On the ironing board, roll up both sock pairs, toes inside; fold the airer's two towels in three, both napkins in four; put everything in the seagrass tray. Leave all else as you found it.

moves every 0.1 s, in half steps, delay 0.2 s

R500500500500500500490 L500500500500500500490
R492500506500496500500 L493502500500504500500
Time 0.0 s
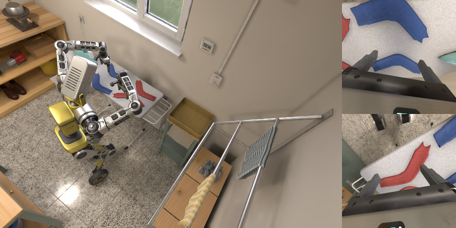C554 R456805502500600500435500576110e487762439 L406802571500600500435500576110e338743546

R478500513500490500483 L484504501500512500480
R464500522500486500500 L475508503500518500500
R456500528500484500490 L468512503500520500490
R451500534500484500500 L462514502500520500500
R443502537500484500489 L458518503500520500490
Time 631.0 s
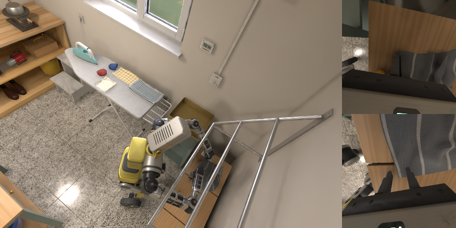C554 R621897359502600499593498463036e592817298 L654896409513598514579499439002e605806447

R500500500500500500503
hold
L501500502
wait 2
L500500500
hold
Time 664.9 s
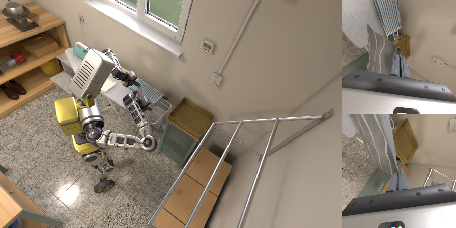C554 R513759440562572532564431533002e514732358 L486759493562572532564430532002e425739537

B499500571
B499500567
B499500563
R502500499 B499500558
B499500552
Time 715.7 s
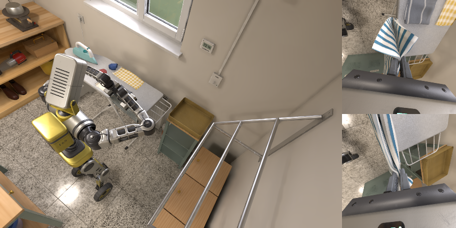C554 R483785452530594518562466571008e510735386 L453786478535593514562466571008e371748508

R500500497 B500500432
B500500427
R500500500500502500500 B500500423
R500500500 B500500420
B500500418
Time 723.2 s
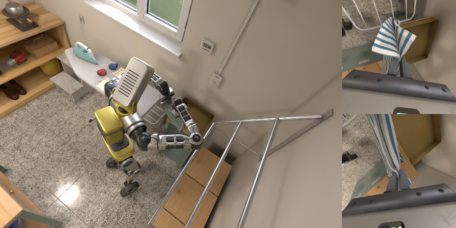C554 R575785444535593512576465554008e581735370 L552786477538592506577465554008e481748524

R547504528504490495500 L538504520504492495500
R551506531504490495500 L542504522505490494500
R553506531505490494500 L543504523504490492500
R556506531506490491500 L544506525504490492500
R557508533506490491500 L546508524507488493500
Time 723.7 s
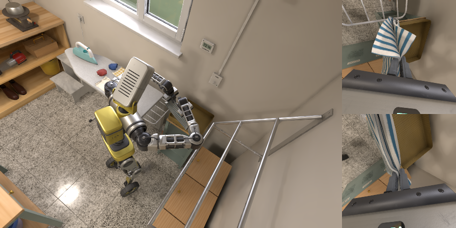C554 R587787452537591517571460558008e581737371 L562787483541590512571460558008e484749522

R561510535507488493500 L549510524507488493500
R561510535507486493500 L549510524507488493500
R561512535509486491500 L549514524509488491500
R561516535509488491500 L548516523509486491500
R560518534509488491500 L547518521508486490500
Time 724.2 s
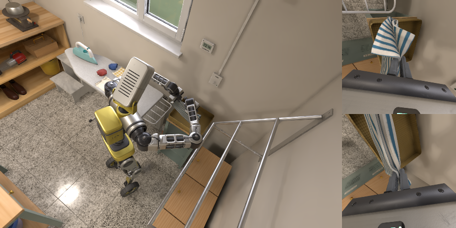C554 R603789461541587527562452563008e582740374 L574789489545587521562452562008e489750519

R556520534509488491500 L545518522509488491497e523522477
R552518532509488491500 L542520522509488491500e522530475
R549520532507488493500 L540522519507490493500e522524475
R544524528508490494500 L537524518505492494500e520522476
R540526526508492494500 L533524519507492495500
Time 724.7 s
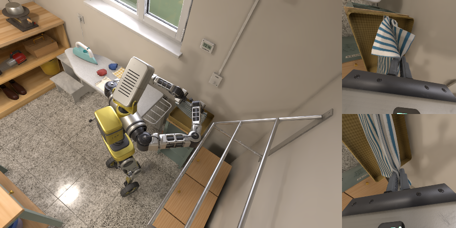C554 R618794470543582537551444565008e581745378 L586795495548581533551443565008e496755512

R536524524505494494500 L529524517507492495500
R531524520504494495500 L525524514507494495500
R524522517505496497500 L520522511505496497500
R519518513505496497500 L516518509503496498500e507516485
R511510509 L509510506
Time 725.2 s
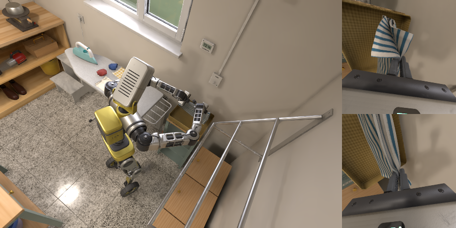C554 R628801476543578544545439565008e580750384 L594801500549577540545438564007e501759506

hold
hold
hold
hold
L500500500
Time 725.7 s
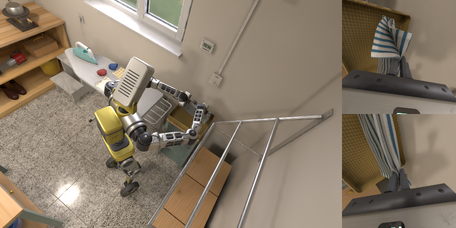C554 R630803478544577546543437565007e579753386 L596803501549577541544437564007e502761504

hold
hold
hold
hold
hold
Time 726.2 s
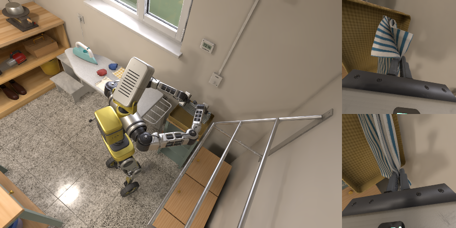C554 R630803478544577546543437565007e579752386 L596803501549577541544437564007e502761504

hold
hold
hold
hold
hold
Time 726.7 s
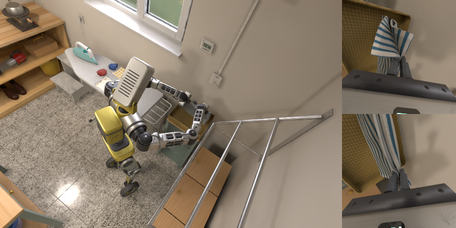C554 R630803478544577546543437565007e579752386 L596803501549577541544437564007e502761504

hold
hold
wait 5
R497504495497500502500 L497504495496498501500
R494508487492498506500 L494508487492498503500
R490512482489498508500 L489512481489498508500
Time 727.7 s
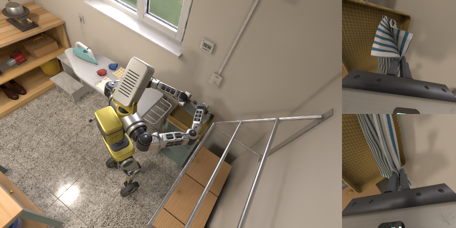C554 R630803478544577546543437565007e579752386 L596803501549577541544438565007e502761504

R489514481486498508500 L487514478487498509500
R487516478482498510500 L484516474484498511500
R484518474482498513500 L483518473482498513500
R483518473480498514500 L482518471479498512500
R483518473478498513500 L479518470478498513500
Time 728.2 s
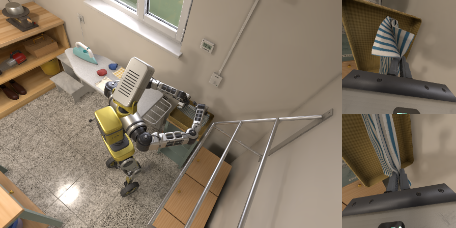C554 R627807473536586536547450572007e579752386 L593807495542585532548450572007e502762504

R482516474476498514500 L479518470477496516500
R481516472476498514500 L479518470477496516500
R482516471478498513500 L481516469478498513500
R483514473478498513500 L481514469478498513500
R484512474480498514500 L482512474480498514500
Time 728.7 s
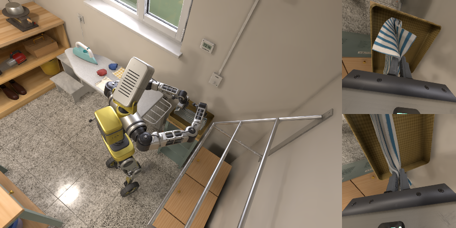C554 R622811465524595518551471581007e578751390 L587812487529594515551472582007e503764502

R485510479482498513500 L484510477482498513500
R489510481482498510500 L486508480484500509500
R490508485486498508500 L489506484486500508500
L494504492
R498500497497500502500
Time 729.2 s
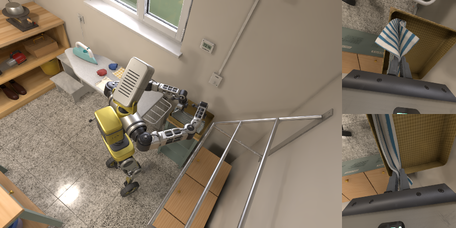C554 R618814460514599503551491585007e577752395 L583814480520598499552490585007e503766500

hold
hold
R500500500
hold
hold
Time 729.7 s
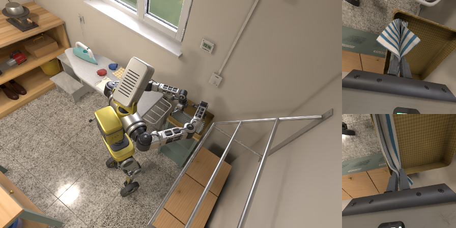C554 R618815459512599500551493586007e576752396 L583815480519598497552493585007e503767500

hold
hold
hold
hold
Re502500499 Le501502502
Re503502498 Le503508500
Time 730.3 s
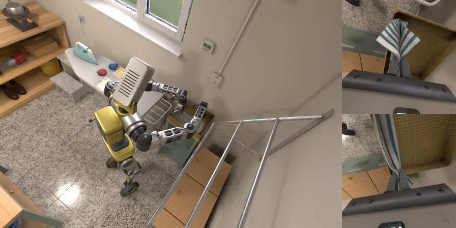C554 R618815459512599500551493586007e576752396 L583815480519598497552493585007e503767500

R500498500e502508496 L498498501e501510502
Re500512497 Le504510502
R500498500e502514499 Le504512502
Re502514499 Le504516502
Re502516499 L500498500e504516502
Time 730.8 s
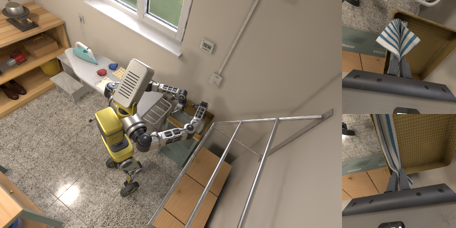C554 R618815459512599501551493586007e576753395 L583815480519598497552493585007e503769501

Re502520499 Le506518501
Re499516498 Le506518501
Re500518500 Le506520501
Re500522500 Le507520500
Re498522501 Le506520498
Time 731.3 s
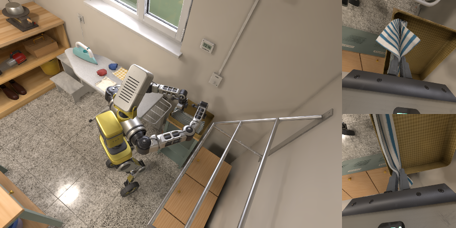C554 R618814459512599501551493586007e577758395 L583815480519598497552493585007e504774501

Re498518501 Le506516498
Re497518502 Le503516498
Re497516502 Le504514499
Re497516502 Le506516498
Re495518503 Le503516498
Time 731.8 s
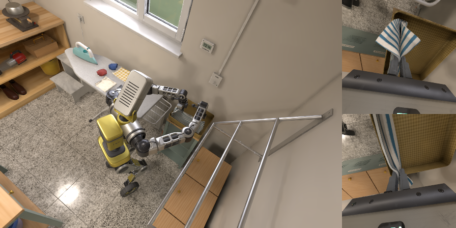C554 R618814459512599501551493586007e576763395 L583814480519598497552493585007e506779501

Re495518503 L500500500e504514499
R500500500e493518505 Le503516498
Re495520506 Le505518497
Re495520506 Le505516497
R500500500e493518505 Le505512497
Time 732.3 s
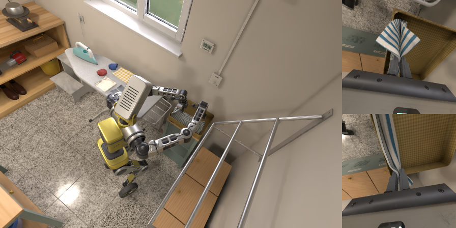C554 R618814459512599501551493586007e575768396 L583815480519598497552493585007e507783501

R500502500e495512503 Le503508498
Re497508502 L500502500e502506499
hold
Re497502500 Le500502500
hold
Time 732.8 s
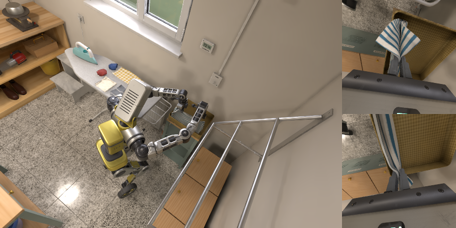C554 R618814459512599501551493586007e574772397 L583815480519598497552493585007e507785500

hold
hold
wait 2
R499502498 L499502498
R495510493497502502500 L495508493498500504500
R492516489492504503500 L491516491495500506500
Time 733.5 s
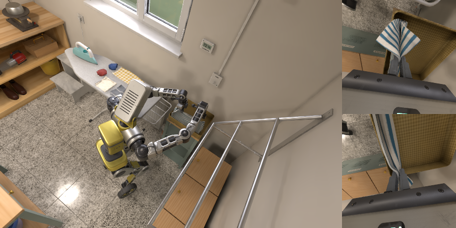C554 R618815459512599501551493586007e574772398 L583815480519598497552493585007e507786500

R491522487492502503500 L491522491493502505500
R494524492495502503500 L495524496495502503500
R499528498498502501500 L500526503498502501500
R503530508502502499500 L505530511502502499500
R509530516505502497500 L510530518505502497500
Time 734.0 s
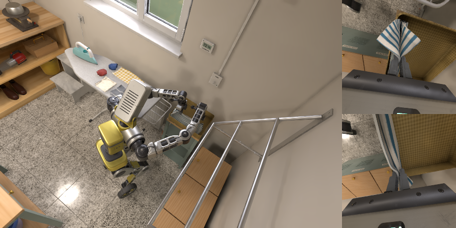C554 R616819457510599496553498585007e575774397 L582820478515599493553498585007e507788500

R514530520508502494500 L513530522507502495500
R515530521510502493500 L516530526510500493500
R514530524511500492500 L516530526511500492500
R516528526513500491500 L516528526513502491500
R517530525513502491500 L516530526514502492500
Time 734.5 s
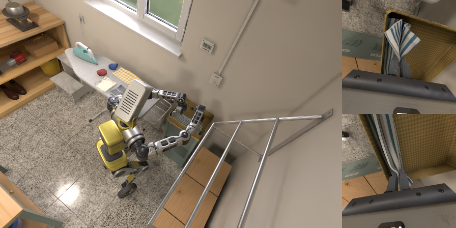C554 R619827461514599502554490583007e575778397 L585828483520598499553490584007e506792501

R517530525513502491500 L517530525514502492500
R517530525513500491500 L517530525511500492500
R516530523513500491500 L516530526511500492500
R516530523511502492500 L516532526511502492500
R515530521510502493500 L516530526511502492500
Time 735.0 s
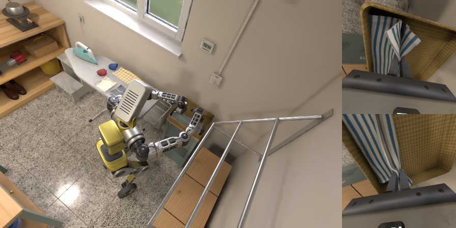C554 R623835468522597514553476581007e576783397 L589836490527596510553477582007e505795501

R515530521510502493500 L514528524510500493500
R515528519510500493500 L513528522510500493500
R515526519510500493500 L514528520508502494500
R513524518508500494500 L513524518508502494500
R511522516507502495500 L511520516507500495500
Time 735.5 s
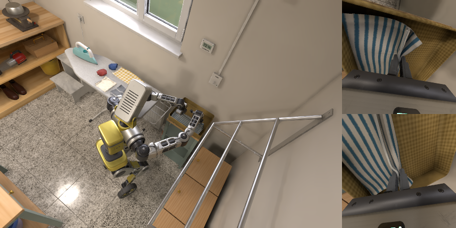C554 R627843473528593522552466578007e575788399 L593844496533593518552466578007e505798501

R510518515507500495500 L510518515507500495500
R511516512505500497500 L508516514506500498500
R507510507503500498500 L504510509504500499500
L501504504
hold
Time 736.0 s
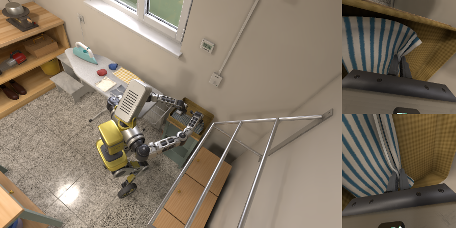C554 R630848477531591527551460576007e573791402 L596848500536591523552460576007e505801500

hold
R505500504503500498511 L503500505503500498511
R509496509505500497527 L507496510505498497527
R510492510507500495500 L508492511507500495500
R508492511508500494516 L507492510507500495516
R510490515510500493500 L510488515510500493500
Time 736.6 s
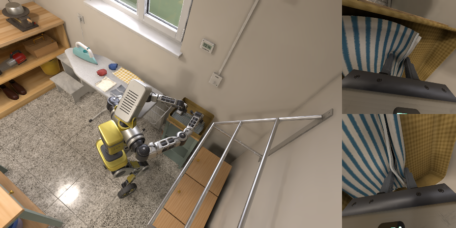C554 R630847479532590529551458575034e573791403 L596847502537589525550458575034e505800501

R510490515508500494504 L511490512510500493504
R510488515508500494500 L510488515510500493500
R508486514510500493500 L509486513508500494500
R508482511508500494500 L508482511507500495500
R507476510507500495500 L507476510507500495500
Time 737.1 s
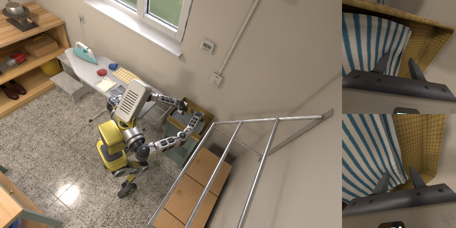C554 R633844482537586535548450572054e573791402 L598845505542585532548449572054e505799501

R505472511505500497500 L507472510
R506468508 L506468508503500498500
R503466505 L504466502
R501466502 L500466500
R500478500 L500478500
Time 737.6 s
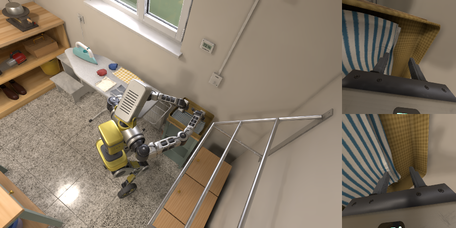C554 R635838484540583540547444569054e573789402 L600838508545582536546444569054e505797502

L500492500
hold
hold
hold
R500494500 L500494500
R500482500e502482496 L500482500e502482499
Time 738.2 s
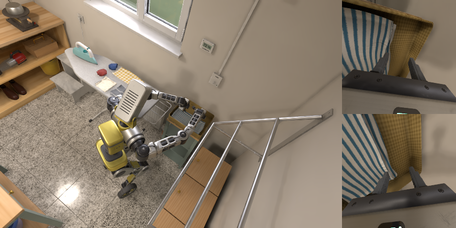C554 R635833485540583540547444569054e573787402 L600833507545582536546444569054e505794502

R500468500e502466496 L500468500e502466499
R500456500e502454499 L500456500e502456499
R500450500e502452499 L500450500e502452499
R500442500e502448499 L500444500e502448499
R500446500e502450499 L500446500e500450500
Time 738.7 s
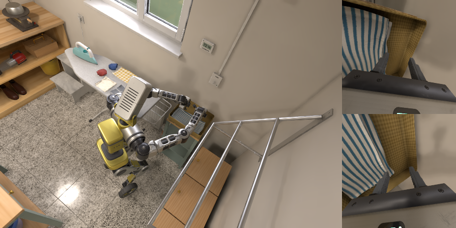C554 R635826485540582540547444569054e573780402 L600826508545582536546444569054e505788502

R500450500e500452500 L500452500e500452500
R500456500e500454500 L500456500e500454500
R500456500e502454499 L500454500e500454500
R500456500e502456499 L500456500e500456500
R500458500e502458499 L500458500e500458500
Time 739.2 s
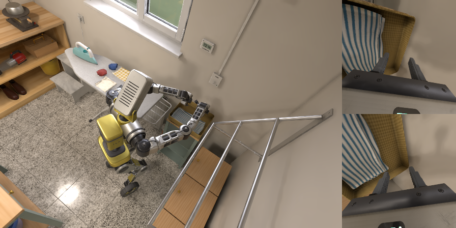C554 R635812485540583540547444569054e573767402 L601812508545582536546444569054e505775502

R500458500e500458500 L500460500e500458500
R500460500e500458500 L500460500e500458500
R500458500e500458500 L500458500e500458500
R500460500e500460500 L500460500e500460500
R500464500e500462500 L500464500e500462500
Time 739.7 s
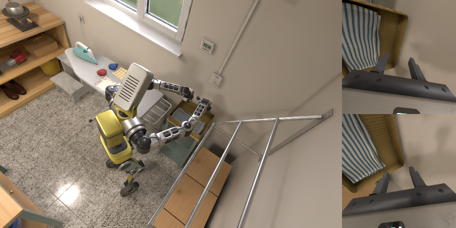C554 R635800485540583540547444569054e574756402 L601801508545582536546444569054e505763502

R500476500e500468500 L500476500e500468500
R500490500 L500488500
hold
hold
L500498500
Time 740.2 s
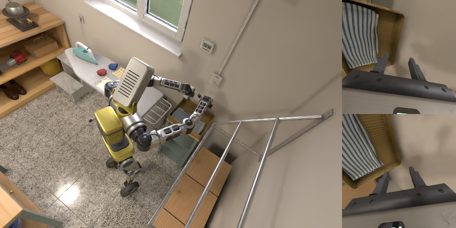C554 R635794485540583540547444569054e574747402 L600794507545582536546444569054e505755502

R500496500
hold
R496498498 L494500499498502501500
R488500494498502501500 L489500498
R478498486497504502500 L479498495498504504500
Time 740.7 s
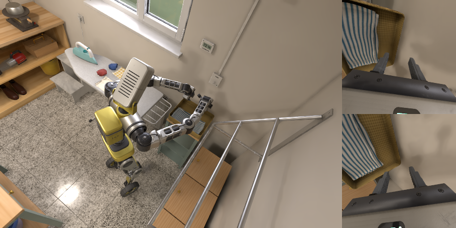C554 R635794485540583540547444569054e573747402 L600794507545582536546444569054e505755502

R466498480495506506500 L468498493495506506500
R453498472493510507500 L457496491493508507500
R444496469491512509500 L448496488491510509500
R436496461491512511500 L441496485490512510500
R431496458491512511497 L436498486488514511500
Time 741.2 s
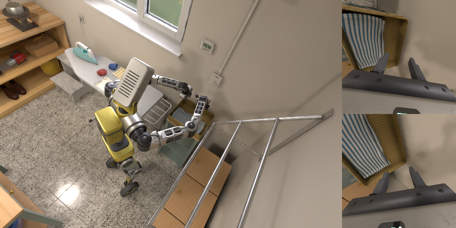C554 R626794479539586534553449568054e577745395 L592794506543585530553449568054e501756508

R426496457489514512500 L433498484488514511500
R423496456488514514500 L428496484489514512497
R421496453488514514500 L425496484488514514500
R421498453486514512500 L427494483488516514500
R422496455486514512500 L430496483488516514500
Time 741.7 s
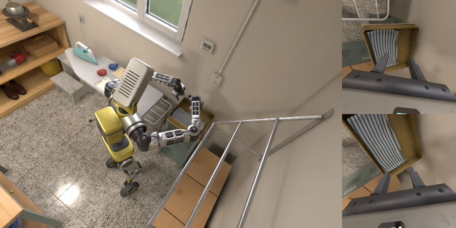C554 R607792468533592521565461565051e579740385 L574793502537591516565462565054e490757518

R424496458488514514500 L431496485488514511500
R428496460489514512500 L435496484488512511500
R436496464491512511500 L442496487490512510500
R447496469491510509500 L450498488492510510500
R454498473493508507500 L457498491493508507500
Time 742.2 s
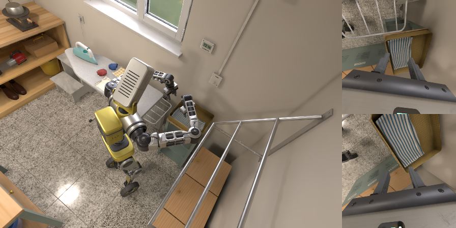C554 R587791456525596508577475559051e580737380 L556791497529596502577476560051e478758525

R465498481495506506500 L468498493495506506500
R478498489496504505500 L481498497496504505500
R489500495 L490498497
hold
L500500500
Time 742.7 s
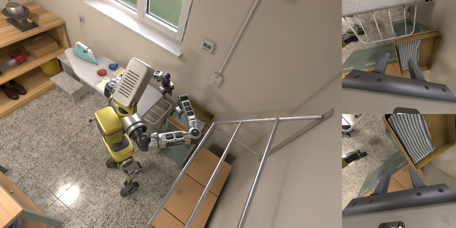C554 R578791451521598502581482556051e580736379 L547791495524597495581483556051e473759527

R500500500
hold
B497500496
B492500489
B486500479
L500498497 B479501469
R500498497 B473501460
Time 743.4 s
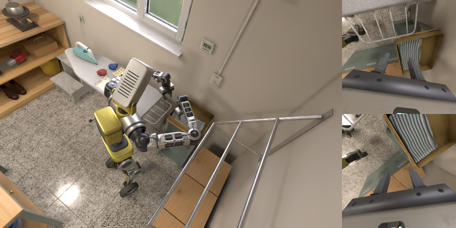C554 R577791447520598501582482554051e579736377 L548791492523597495582483554051e473759526

B467501451
B462502444
R499500498 B457503437
R499500498 L499500498 B454503431
B451503426
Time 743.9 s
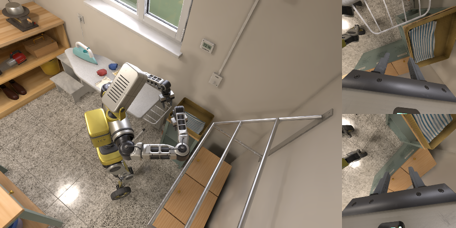C554 R568791419520598498590482539051e560736352 L547791469522597491590483539051e479759516

B448504422
B445504419
L498498501 B444504417
B445504417
R500500500 B446505418
